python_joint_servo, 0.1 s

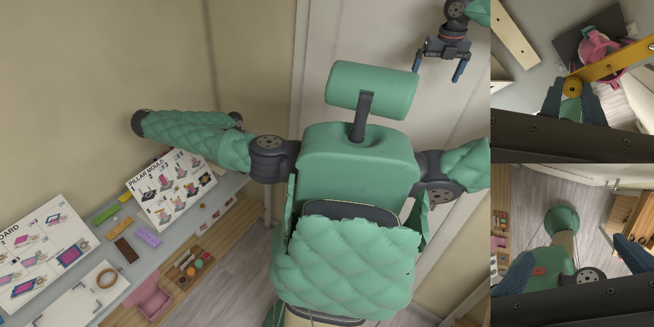R joints 10 132 37 135 151 -87 54, 347 -235 782, 0 0 -100, 0 -100 0, 110. L joints 82 75 -110 111 -103 65 -118, 617 505 139, 0 0 -100, 38 -92 0, 25. Torso joints 878. Base. Camera -651 135 1289, 70 18 -69, 21 -98 -4
right.servo_j([0.182, 2.295, 0.641, 2.355, 2.637, -1.522, 0.945])
right.gripper.move(0.110)
left.servo_j([1.428, 1.312, -1.920, 1.934, -1.801, 1.128, -2.067])
left.gripper.move(0.025)
torso.move(0.878)
base.move(0.000, 0.000, 0.000)

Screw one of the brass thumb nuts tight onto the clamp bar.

left.servo_j([1.430, 1.311, -1.925, 1.933, -1.799, 1.125, -2.547])
left.gripper.move(0.000)
